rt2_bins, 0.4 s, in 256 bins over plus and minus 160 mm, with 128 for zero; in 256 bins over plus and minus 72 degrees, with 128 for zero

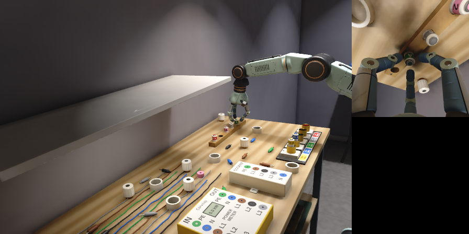R 673 -104 56, 15 -3 -99, 98 16 14, 35, tips 0 -26 146, 22 13 146, -22 13 147. Base. Camera 114 1143 514, 58 -76 -30, -81 -58 -9

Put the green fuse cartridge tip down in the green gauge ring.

0 128 128 124 128 128 128 191 128 128 128 128 128 128 128 128 128 128 128 128
